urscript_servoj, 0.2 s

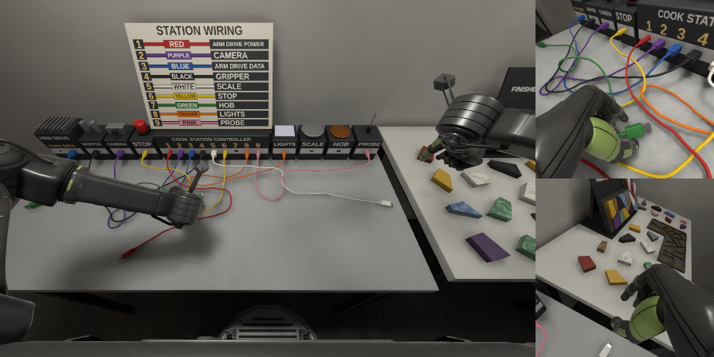R joints 112 69 -117 115 -126 92 -42, 479 -423 1024, 34 3 -94, 9 -100 0, 16, tips 15 25 124, 15 68 125, 6 44 74, -10 40 66, -21 39 59. L joints 87 40 -130 115 -150 81 -7, 470 237 836, 39 -19 -90, -41 -91 2, 17, tips 15 -24 125, 15 -70 126, 6 -43 74, -10 -41 65, -21 -39 60. Torso joints 452. Base. Head 0 51. Camera 99 -1 1414, 62 0 -78, 0 -100 0
servoj([1.9537, 1.2094, -2.0471, 2.0027, -2.1955, 1.6044, -0.7350]) # right
rq_move(213) # right
set_thumb([0.015, 0.025, 0.124]) # right
set_index([0.015, 0.068, 0.125]) # right
set_middle([0.006, 0.044, 0.074]) # right
set_ring([-0.010, 0.040, 0.066]) # right
set_little([-0.021, 0.039, 0.059]) # right
servoj([1.5257, 0.7059, -2.2703, 2.0116, -2.6253, 1.4088, -0.1164]) # left
rq_move(209) # left
set_thumb([0.015, -0.024, 0.125]) # left
set_index([0.015, -0.070, 0.126]) # left
set_middle([0.006, -0.043, 0.074]) # left
set_ring([-0.010, -0.041, 0.065]) # left
set_little([-0.021, -0.039, 0.060]) # left
set_torso([0.452])
set_base([0.000, 0.000, 0.0000])
set_head([0.0015, 0.8970])

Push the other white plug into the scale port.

rq_move(212) # right
set_thumb([0.014, 0.026, 0.124]) # right
set_middle([0.006, 0.043, 0.074]) # right
set_ring([-0.010, 0.041, 0.066]) # right
servoj([1.5596, 0.7278, -2.2627, 2.0500, -2.6055, 1.4258, -0.1356]) # left
rq_move(210) # left
set_thumb([0.015, -0.025, 0.124]) # left
set_index([0.015, -0.070, 0.125]) # left
set_base([0.000, 0.000, 0.0001])
